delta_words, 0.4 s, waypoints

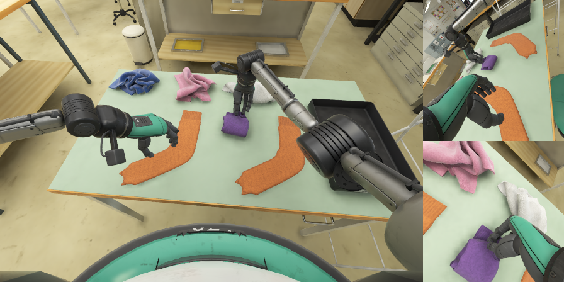R 101 531 481, -6 88 -48, 12 48 87, 0, tips 15 39 124, 22 50 126, 8 53 126, -13 47 122, -28 49 109. L -143 439 259, 0 100 0, -82 -1 -57, 54, tips 15 -12 124, 21 -81 126, 4 -81 125, -12 -81 121, -28 -83 109. Base. Head 0 54. Camera 1371, 0 84 54, 100 0 0

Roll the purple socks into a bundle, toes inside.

R down 1 away 3 tipaway 0t505540477i497476488m497487493r500500500l500501500 L right 0 close 1t500500500i500500500m500500500r500500500l500500500 B500500500
